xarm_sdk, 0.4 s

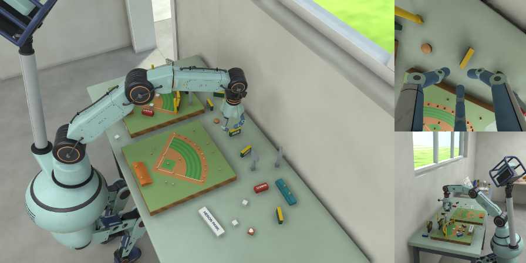R 542 -283 74, 1 6 -100, -22 -97 -6, 37, tips 0 -31 146, 21 12 146, -21 12 146. Base. Camera -184 -1012 1154, 41 54 -74, 79 -61 -1
arm.set_servo_cartesian([542.2, -282.6, 74.3, -176.3, 0.3, -12.5])
arm.set_gripper_position(219)
arm.move_thumb(0.0, -31.0, 146.0)
arm.move_index(20.8, 12.1, 145.6)
arm.move_middle(-20.5, 11.9, 145.6)
base.move(0.0, 0.0, 0.0)

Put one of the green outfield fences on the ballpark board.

arm.set_servo_cartesian([573.8, -287.0, 72.3, -176.1, -0.3, -10.6])
arm.set_gripper_position(232)
arm.move_thumb(0.0, -27.6, 146.7)
arm.move_index(23.9, 14.0, 146.4)
arm.move_middle(-23.5, 13.9, 146.5)
